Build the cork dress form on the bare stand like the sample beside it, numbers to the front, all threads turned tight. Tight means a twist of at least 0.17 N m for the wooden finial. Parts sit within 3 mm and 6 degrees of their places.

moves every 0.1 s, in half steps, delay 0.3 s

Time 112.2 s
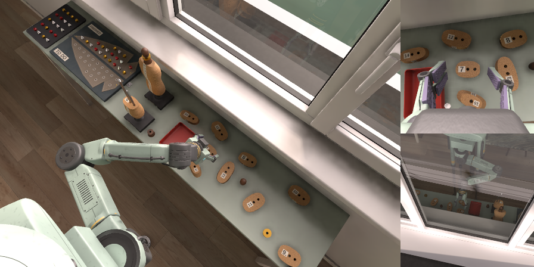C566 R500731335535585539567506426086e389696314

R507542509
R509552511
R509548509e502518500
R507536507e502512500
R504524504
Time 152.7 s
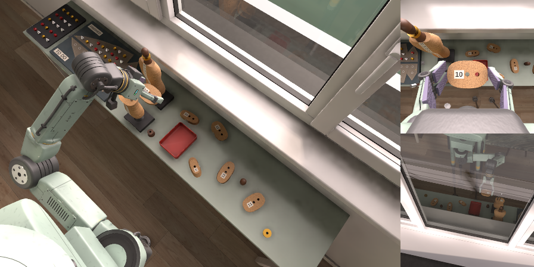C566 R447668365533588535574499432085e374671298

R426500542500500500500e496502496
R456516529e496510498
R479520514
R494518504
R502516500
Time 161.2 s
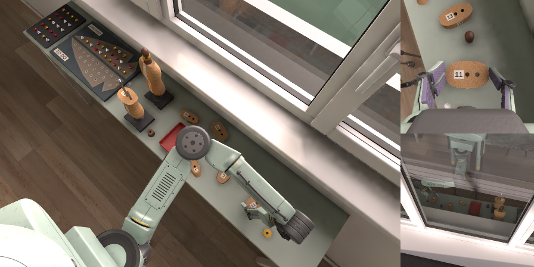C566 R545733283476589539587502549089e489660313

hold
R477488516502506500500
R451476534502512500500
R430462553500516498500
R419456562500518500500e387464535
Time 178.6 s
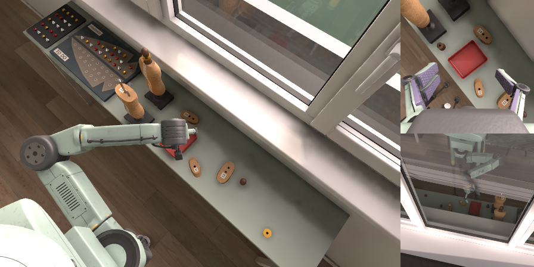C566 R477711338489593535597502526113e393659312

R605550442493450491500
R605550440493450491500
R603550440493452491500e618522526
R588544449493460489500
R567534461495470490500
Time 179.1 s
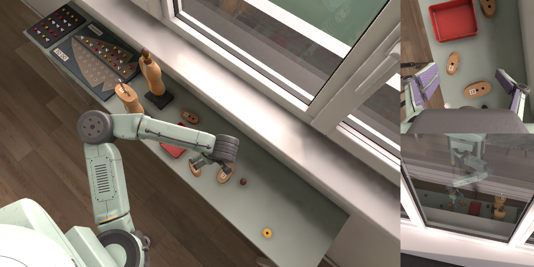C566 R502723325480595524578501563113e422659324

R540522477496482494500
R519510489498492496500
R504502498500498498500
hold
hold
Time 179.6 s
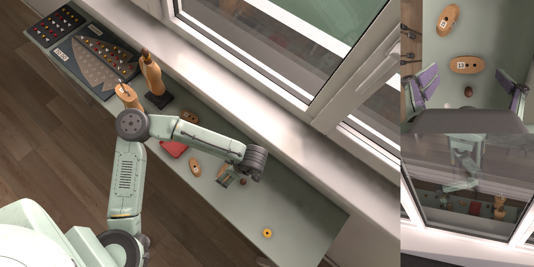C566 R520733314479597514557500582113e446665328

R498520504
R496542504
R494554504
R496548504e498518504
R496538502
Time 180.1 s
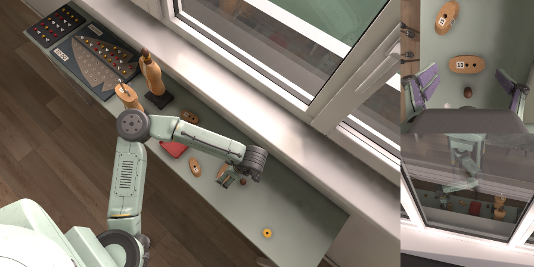C566 R520736314480597514556500583113e446666329

R498526502500498500500
hold
R500504500
hold
R500500500500500500481
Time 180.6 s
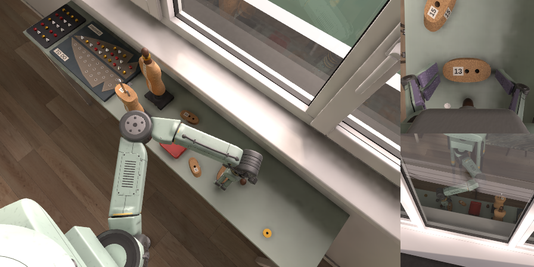C566 R519746315480597513556500583113e446671330

hold
hold
hold
hold
hold
hold
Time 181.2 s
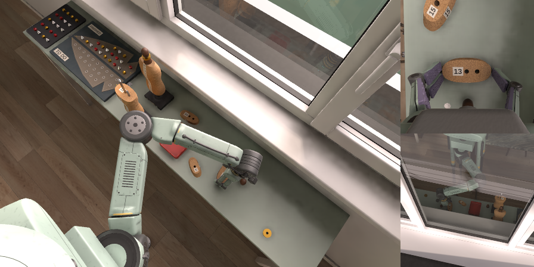C566 R519746315480597513556500583098e446671330

R500500500500500500496
R500486500
R504458498
R506438496
R506438494e498466494
R504454496e500472494
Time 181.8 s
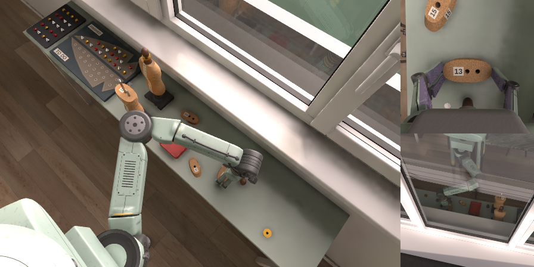C566 R519744315480597514556500583097e445671330

R502480498
hold
R500500500
hold
hold
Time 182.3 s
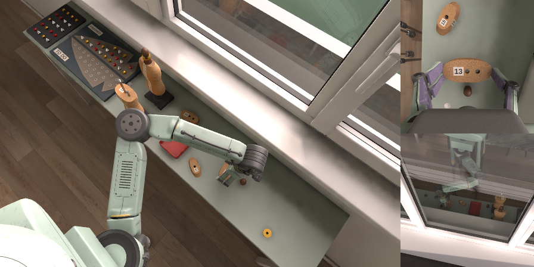C566 R521732314480597513556500583097e446664328

R479482514500510500500
R456460529500522500500
R435440541500532500500
R422430548502538500500e397470480
R415428553500540500500
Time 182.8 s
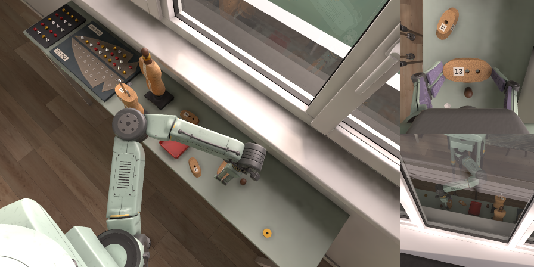C566 R518730316480597515560500580097e444664328

R411428555500540502500
R411432557500540502500
R409436559502542502500e397500458
R407436561500544500500e400496448
R407438561500546500500e407484438
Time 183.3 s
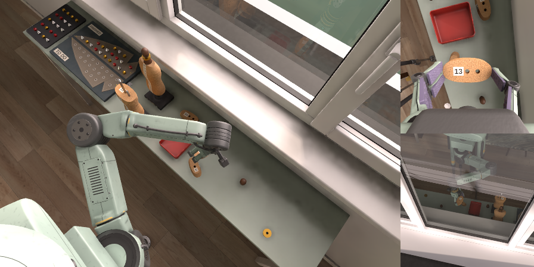C566 R496711329488597521584499554097e416659323

R411436559500546502500e422494446
R411432559500550502500e434504451
R413430555500552500500e444492447
R413426555500552500500e454492454
R413426553502552500500e468500469
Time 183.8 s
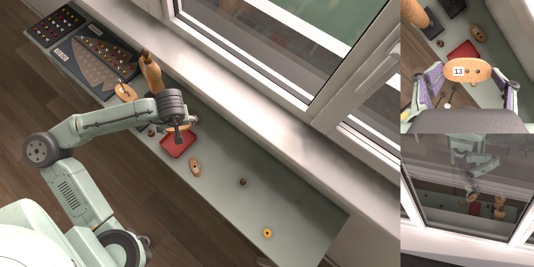C566 R469691347500597524600498509097e387659306

R411430555502554502500e476488468
R411436557502554502500e486484475
R409442561502550500500e495496492
R407462563502544498500e497492492
R409480565502540498500e500488494
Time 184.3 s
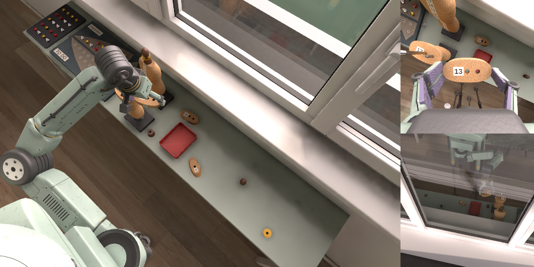C566 R447674361511597522594498465097e379657298

R428498550502530500500e502500502
R453514534502518500500e498514504
R479522516502508502500
R494520506
R502516500
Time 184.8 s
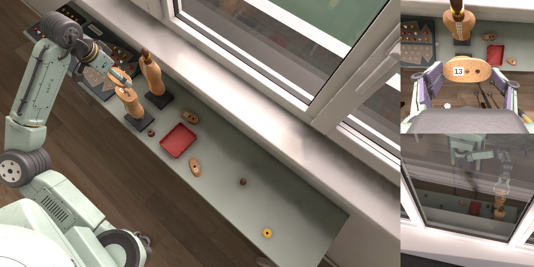C566 R425667376520596518576496435097e378655296

R502514500
R500510500
R500504500
hold
hold
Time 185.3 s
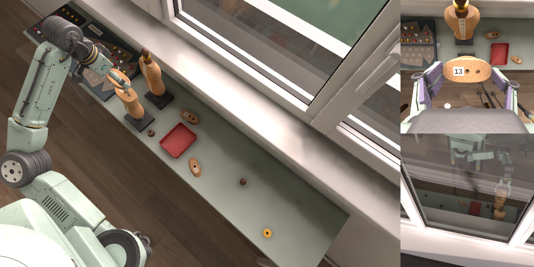C566 R423671377520596518574497433097e377658296

R500512500
R500520500
R500516500
hold
hold
hold
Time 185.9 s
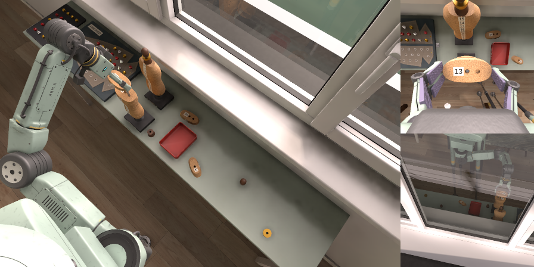C566 R423674377520596518574497433097e376660296

R500524500500500504500
R500548500502500506500e488516495
R500564500e484528495
R500562500500500502500e485530493
R500550500
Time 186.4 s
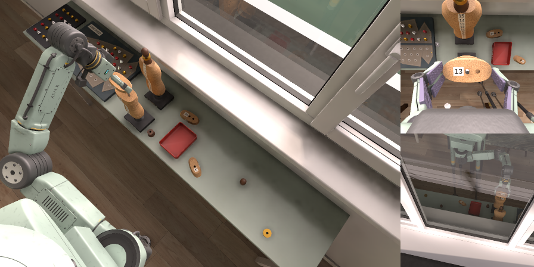C566 R423678377518597518574499433097e376661296

R500532500
R500514500
R500504500
hold
hold
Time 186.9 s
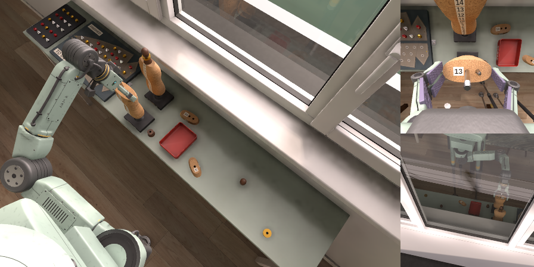C566 R423691377516597518574500433097e372668295

R502500500500500500511
hold
hold
R500500500
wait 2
R491488491
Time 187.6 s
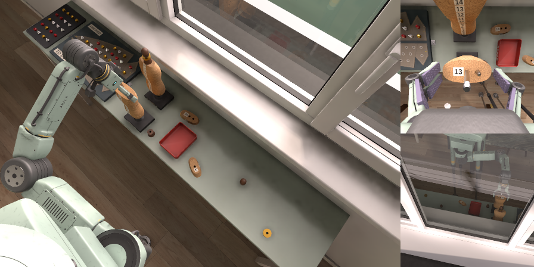C566 R423691377517597518574500433109e372669295

R478468476
R469450455502504500460e479464456
R471440435502512498460e475452440
R496452421502526496460e471478439
R535482417505540492500e473512458
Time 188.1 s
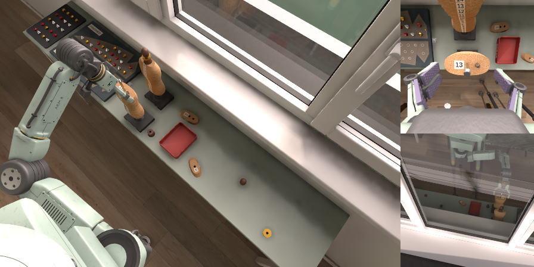C566 R421686374517597518574500433109e371668293

R565512419502550494500e479512466
R584538426498556500460e493508491
R595558443495554508460e508514525
R599576466493548513462e524518554
R593584489493544515500e537514569
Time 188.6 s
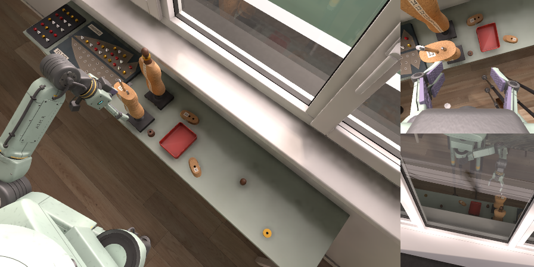C566 R427680353525596515549501413093e364663279

R588590507495544514500e546520578
R580588528497544510500e552530580
R578588548499546508500e560538583
R569582566502548506500e566534578
R566578578502552504500e572536574
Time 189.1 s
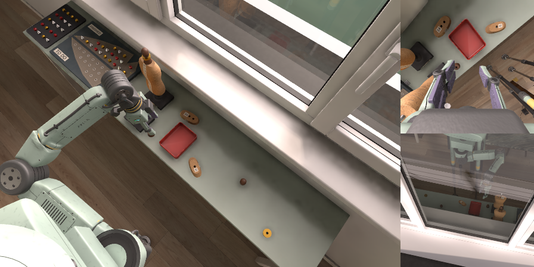C566 R454704349516599500503500400051e374669298

R561574585502552502500e582536573
R559568589504550502500e585536565
R550558580504544502500e576530550
R537544563504534500500e559522535
R521526540504520500500e537508519
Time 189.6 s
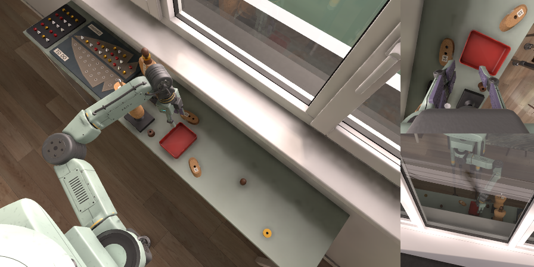C566 R471725370510599494458499409051e395678318

Re512504505
R500500504502502500500
hold
hold
hold
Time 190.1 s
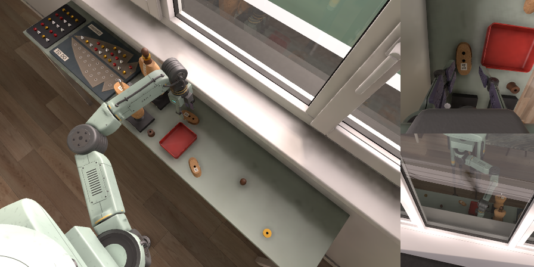C566 R477731379508599494443500418051e405681323

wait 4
R506522504
R509544507
R512554505
R512548503
R510538501e504514502
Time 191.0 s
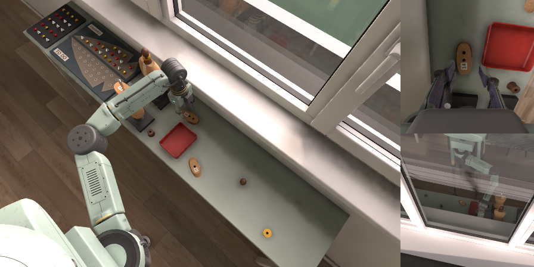C566 R477733379508599494442500418051e405682323

R508526499
R504512498
hold
hold
R500498500500500500490
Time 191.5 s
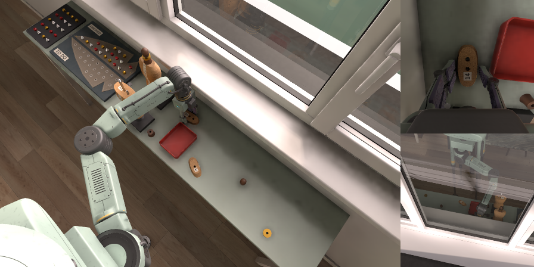C566 R480745379508599494442500418051e407688324

hold
hold
hold
hold
hold
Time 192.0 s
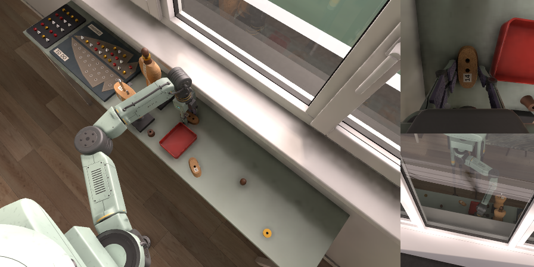C566 R480745379508599494442500418045e406688324

R498496500500500500495
R492472499
R486446501
R484438499
R486446495e492468495
R492468495
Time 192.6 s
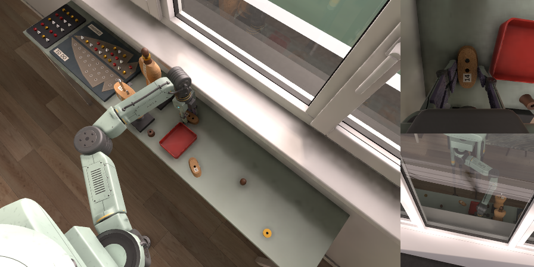C566 R479741379508599494442500418044e405685323

hold
R500500500
hold
R502496496
R510480479
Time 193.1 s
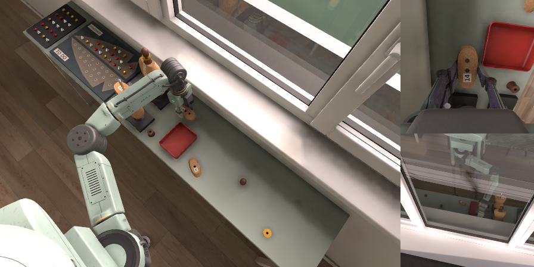C566 R476731379508599494442500418044e404681323

R517460457500502500500
R525440434500504500500
R531426418500504500500e489460489
R533420414498504500500e493456489
R535418413498506500500e501454492
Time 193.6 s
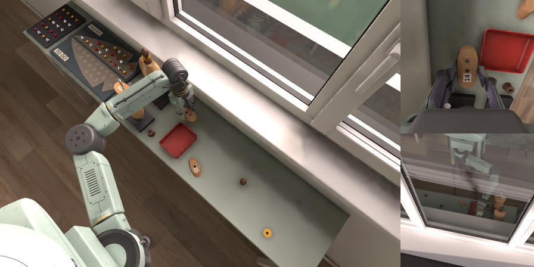C566 R478727374508599494442500418044e403679322

R535420413498506500500e505454492
R535420411498504500500e509454493
R535420413498504500500e513454493
R535420413498504500500e520454496
R535418411498504500500e525450494
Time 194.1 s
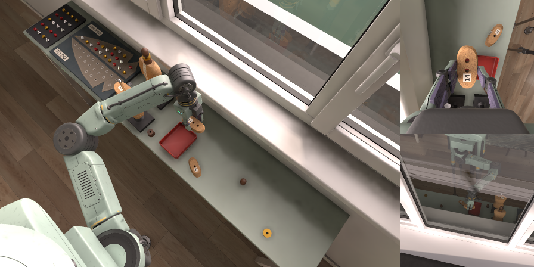C566 R488704349508600494438501421044e402665319

R533420414498504500500e529448492
R535420415498504500500e533448493
R535418413498504500500e537446491
R535420415498506500500e539444487
R533424418e539446485
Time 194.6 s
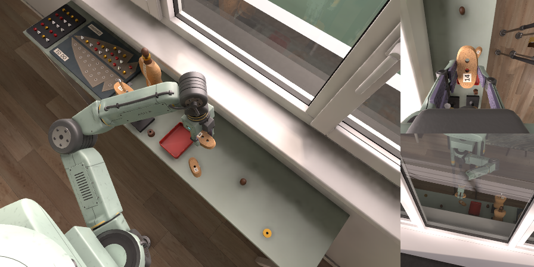C566 R496685328508600494436501423044e407654317

R527440434498504500500
R520458453e532482499
R510478477e520498504
hold
R500500500500500500500
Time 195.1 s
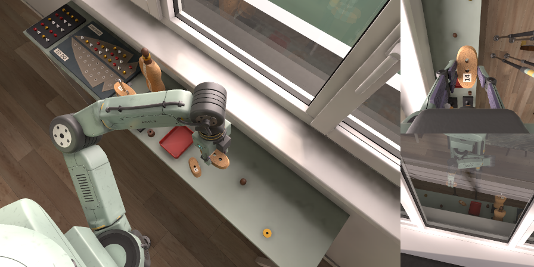C566 R504665306508599493433500426044e417640314

hold
hold
B500502500
B500506500
B499511500
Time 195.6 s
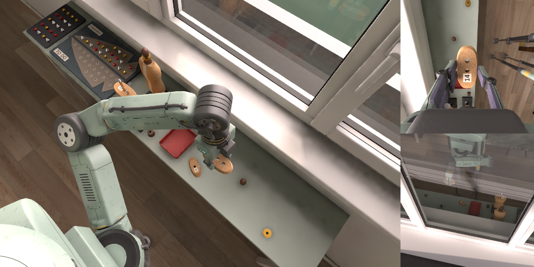C566 R506662303508599493433500426044e420640315

B499515500
B499518500
B499522500
B498525500
B498529500
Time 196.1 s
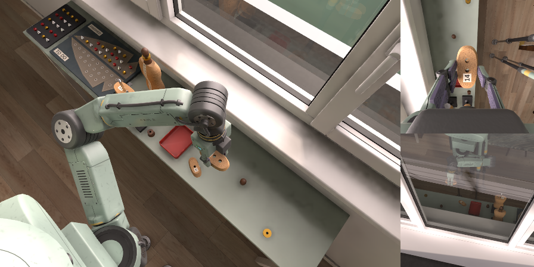C566 R503662306508599493433500426044e417640317

B498532500
B498535499
B498537499
B498539500
B498541500
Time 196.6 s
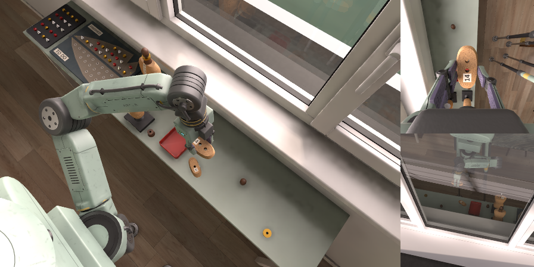C566 R491662317508599493432500426044e403640329

B498542500
B497543500
R500500500 B497545500
B497545499
B498544499
